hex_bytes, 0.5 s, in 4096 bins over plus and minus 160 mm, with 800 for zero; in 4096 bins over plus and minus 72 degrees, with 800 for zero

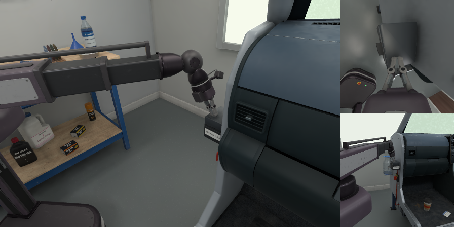R 133 367 561, 40 91 -13, 62 -37 -69, 0. Camera 1270, -3 54 84, 100 5 0

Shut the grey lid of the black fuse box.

81D7F27B675E7726F4FFF
